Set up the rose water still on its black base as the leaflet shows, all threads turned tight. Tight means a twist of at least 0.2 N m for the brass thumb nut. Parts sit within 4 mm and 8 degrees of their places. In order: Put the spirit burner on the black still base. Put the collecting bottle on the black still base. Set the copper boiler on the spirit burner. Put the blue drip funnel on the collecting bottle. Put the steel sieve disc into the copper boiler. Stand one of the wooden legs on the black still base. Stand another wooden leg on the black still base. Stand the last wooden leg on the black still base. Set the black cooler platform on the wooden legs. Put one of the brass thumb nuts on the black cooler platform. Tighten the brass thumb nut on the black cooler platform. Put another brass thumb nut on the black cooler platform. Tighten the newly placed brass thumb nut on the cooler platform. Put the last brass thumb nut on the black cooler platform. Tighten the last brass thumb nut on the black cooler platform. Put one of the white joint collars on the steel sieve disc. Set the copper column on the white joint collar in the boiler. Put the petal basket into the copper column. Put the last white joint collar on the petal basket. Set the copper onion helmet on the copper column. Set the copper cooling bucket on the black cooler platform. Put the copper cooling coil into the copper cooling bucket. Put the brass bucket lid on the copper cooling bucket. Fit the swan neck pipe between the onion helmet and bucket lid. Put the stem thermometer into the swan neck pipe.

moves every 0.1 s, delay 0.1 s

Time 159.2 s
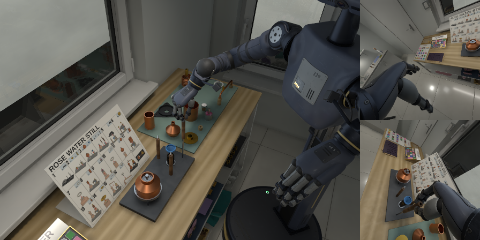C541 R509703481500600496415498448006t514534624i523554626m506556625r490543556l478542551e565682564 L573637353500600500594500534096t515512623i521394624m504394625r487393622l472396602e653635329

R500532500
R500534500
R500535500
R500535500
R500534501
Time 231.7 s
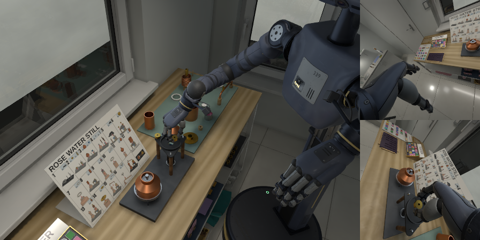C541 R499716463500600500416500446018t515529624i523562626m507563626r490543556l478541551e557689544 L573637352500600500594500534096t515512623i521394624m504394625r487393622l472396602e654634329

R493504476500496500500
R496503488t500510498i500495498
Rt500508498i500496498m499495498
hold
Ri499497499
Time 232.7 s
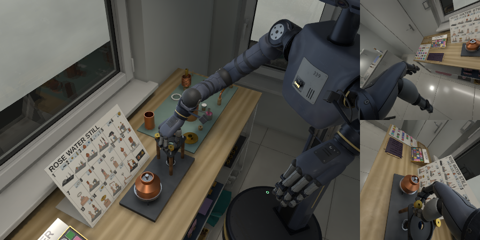C541 R497718457500600500418500443019t515529624i524562625m506562626r490543557l478541551e556689539 L573637353500600500594500534096t515512623i521394624m504394625r487393622l472396602e654634329

R500505501
R500505500
R500505500
R500504500
R500504501
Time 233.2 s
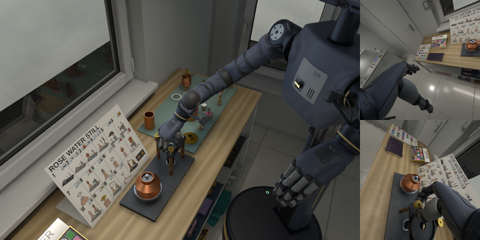C541 R496721457500600500418500443019t515529624i524562625m506562626r490543557l478541551e557690539 L573637353500600500594500534096t515512623i521394624m504394625r487393622l472396602e654634329

R500503500
R500502500
R500502500
R500502500
hold
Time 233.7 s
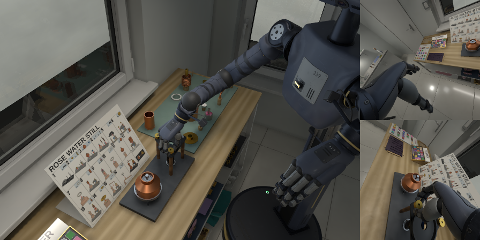C541 R496723457500600500418500443019t515528624i524562625m506562626r490543557l478541551e557690539 L573637353500600500594500534096t515512623i521394624m504394625r487393622l472396602e654634329

hold
R500503500
R499505500500501500500
R499504500500504500500
R499501501500508501500
R499501501500511500500t501511497r500500499
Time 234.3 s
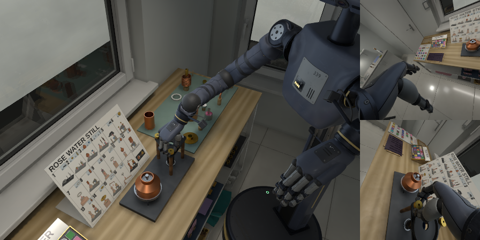C541 R496724457500600499415500447019t515528625i524561625m506562625r490543557l478541551e558692538 L573637353500600500594500534096t515512623i521394624m504394625r487393622l472396602e654634329

R499501500500514500500t501512497i499496499m500495498
R499501500501516500500t501513497
R499501501501516500500
R499501501500515500500
R499501500500513500500
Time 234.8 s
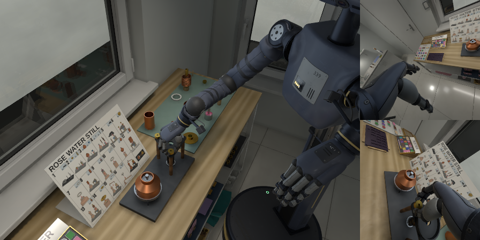C541 R496724457500600500404500472018t515528624i524561625m506562625r490543556l478541551e561695531 L573637353500600500594500534096t515512623i521394624m504394625r487393622l472396602e654634329

R499502500500510500500
R499501501500507500500
hold
hold
hold
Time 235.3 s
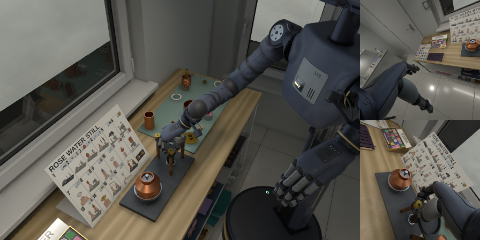C541 R496724457500600500401500485018t515528625i523561625m506562625r490543556l478541551e562696528 L573637352500600500594500534096t515512623i521394624m504394625r487393622l472396602e654634329

R500500501
hold
hold
hold
R500500500
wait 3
Rt502512497
Rt501506499i500498500m500497499
R499501501t500499500i500501500m500501500
R499502501t500498500i500502500m500502500
R499502500t500498500i500503500m500503500
Rt500497500i500504500m500504500
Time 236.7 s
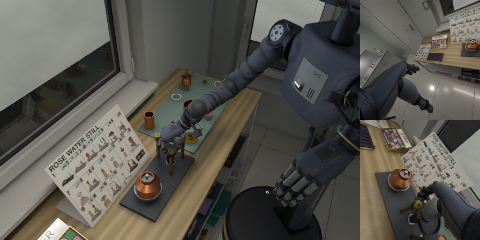C541 R496724457500600500401500485022t515526625i524563626m506564625r490543556l478541551e562696528 L573637353500600500594500534096t515512623i521394624m504394625r487393622l472396602e654634329

Rt500494500i500508500m500507500r500499502l500499501
Rr500499504l500499503
Rt500498500r500497505l501498506
Rt500501500r500499506
hold
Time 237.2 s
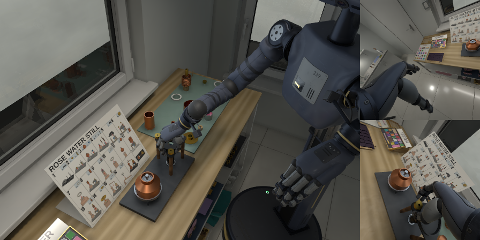C541 R496724457500600500401500485035t514521625i524571626m506571625r490540561l479539555e562696528 L573637353500600500594500534096t515512623i521394624m504394625r487393622l472396602e654634329

Rr500501503l500500503
Rr500500502l500500502
R500500500501498500500l500500502
R500499500502496499500r500499501
R499499500503492499500
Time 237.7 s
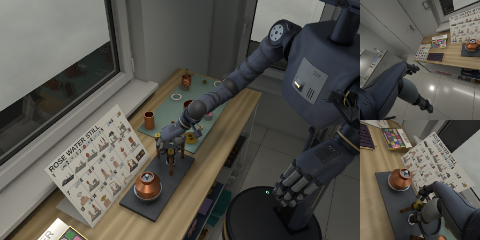C541 R496724457500600501402500483034t515522625i524571626m506571625r490541565l478539559e561696528 L573637353500600500594500534096t515512623i521394624m504394625r487393622l472396602e654634329

R499499499504488498500
R499499499505486498500
R498499499506484498500
R499499498506484498500
R499499498505485497500
